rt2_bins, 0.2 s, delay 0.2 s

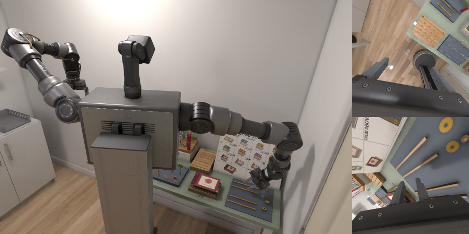R 297 -583 870, 32 47 -82, -65 -52 -55, 28. L 424 436 1292, 0 0 -100, 0 -100 0, 110. Base. Camera -719 -216 1797, 89 6 -45, 8 -100 3

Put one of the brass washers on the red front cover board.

0 131 99 124 98 154 108 189 128 128 128 128 128 128 0 128 128 128
